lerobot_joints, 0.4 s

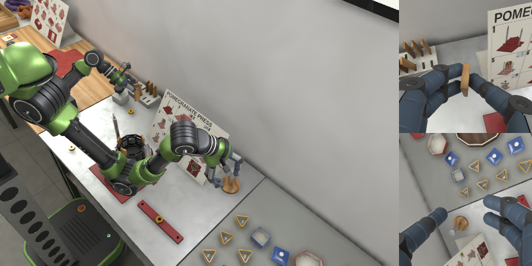R joints 65 32 121 24 -97 149, 354 -713 477, 14 -36 -92, -88 38 -28, 42, tips 0 -30 145, 12 29 147, -12 29 146. L joints -21 8 118 35 -87 84, 567 -24 310, 65 -16 -74, -34 -93 -10, 2, tips 0 10 145, 12 -9 147, -12 -9 146. Torso joints 736. Base. Camera -144 -953 1291, 53 39 -75, 65 -76 6
{"right_j1.pos": 65.3, "right_j2.pos": 31.8, "right_j3.pos": 120.5, "right_j4.pos": 23.7, "right_j5.pos": -96.6, "right_j6.pos": 149.4, "right_grip.pos": 33, "right_thumb_x.pos": 0.0, "right_thumb_y.pos": -30.3, "right_thumb_z.pos": 145.3, "right_index_x.pos": 11.5, "right_index_y.pos": 29.0, "right_index_z.pos": 146.7, "right_middle_x.pos": -11.5, "right_middle_y.pos": 28.5, "right_middle_z.pos": 146.4, "left_j1.pos": -21.4, "left_j2.pos": 8.1, "left_j3.pos": 117.9, "left_j4.pos": 34.8, "left_j5.pos": -87.0, "left_j6.pos": 84.4, "left_grip.pos": 2, "left_thumb_x.pos": 0.0, "left_thumb_y.pos": 10.2, "left_thumb_z.pos": 144.8, "left_index_x.pos": 11.5, "left_index_y.pos": -9.5, "left_index_z.pos": 147.0, "left_middle_x.pos": -11.5, "left_middle_y.pos": -9.1, "left_middle_z.pos": 146.5, "t1.pos": 736.2, "forward.pos": 0.0, "left.pos": 0.0, "turn_left.pos": 0.0}

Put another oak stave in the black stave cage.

{"right_j1.pos": 65.2, "right_j2.pos": 31.8, "right_j3.pos": 120.5, "right_j4.pos": 23.7, "right_j5.pos": -96.6, "right_j6.pos": 149.4, "right_grip.pos": 33, "right_thumb_x.pos": 0.0, "right_thumb_y.pos": -30.6, "right_thumb_z.pos": 145.3, "right_index_x.pos": 11.5, "right_index_y.pos": 28.6, "right_index_z.pos": 146.5, "right_middle_x.pos": -11.5, "right_middle_y.pos": 28.9, "right_middle_z.pos": 146.5, "left_j1.pos": -39.9, "left_j2.pos": 4.0, "left_j3.pos": 126.1, "left_j4.pos": 28.2, "left_j5.pos": -85.8, "left_j6.pos": 93.6, "left_grip.pos": 0, "left_thumb_x.pos": 0.0, "left_thumb_y.pos": -5.3, "left_thumb_z.pos": 137.3, "left_index_x.pos": 11.5, "left_index_y.pos": 3.3, "left_index_z.pos": 141.7, "left_middle_x.pos": -11.5, "left_middle_y.pos": 2.1, "left_middle_z.pos": 141.0, "t1.pos": 736.2, "forward.pos": -0.1, "left.pos": 0.0, "turn_left.pos": 0.0}
